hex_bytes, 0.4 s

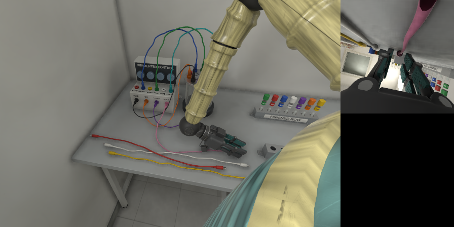R 281 572 428, 90 38 -22, 24 0 97, 30. Base. Camera 602, -1 66 75, 100 1 0

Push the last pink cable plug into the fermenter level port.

7FB7FC7FC8027F97FBFF4800800800
